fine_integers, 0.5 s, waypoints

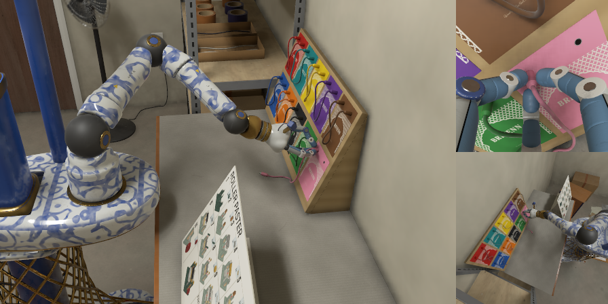R 716 83 173, 91 -8 -41, -41 -41 -82, 12, tips 0 -13 146, 12 6 146, -13 6 146. Base. Camera 327 -1026 963, 10 81 -57, 99 -12 -1
71563,8306,17261,-18749,12767,-12733,1174,0,-1339,14575,1220,642,14638,-1292,645,14604,0,0,0

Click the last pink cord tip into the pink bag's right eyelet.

66404,8967,19846,-22539,11003,-12138,2068,0,-1798,14579,1628,939,14639,-1564,903,14601,9,-5,2
